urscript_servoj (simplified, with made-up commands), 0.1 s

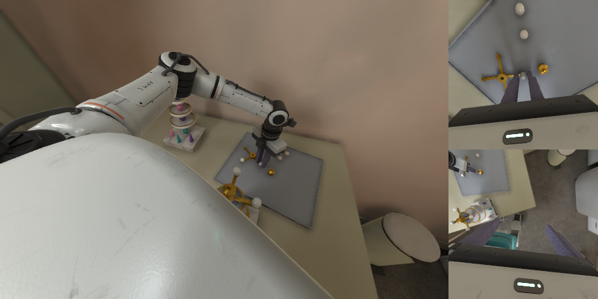R joints 157 38 -115 101 -37 102 -123, 325 -181 474, 0 0 -100, 0 -100 0, 128. L joints 88 35 -111 83 91 -67 34, 516 213 32, 0 0 -100, -25 -97 0, 23. Torso joints 356. Base. Head 45 49. Camera 126 55 562, 47 46 -75, 70 -71 0
right: servoj([2.7439, 0.6620, -2.0009, 1.7562, -0.6463, 1.7856, -2.1494])
right: rq_move(0)
left: servoj([1.5399, 0.6147, -1.9455, 1.4480, 1.5911, -1.1768, 0.5853])
left: rq_move(209)
set_torso([0.356])
set_base([0.000, 0.000, 0.0000])
set_head([0.7795, 0.8508])

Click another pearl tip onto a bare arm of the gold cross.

left: rq_move(201)
set_base([0.000, 0.000, -0.0003])
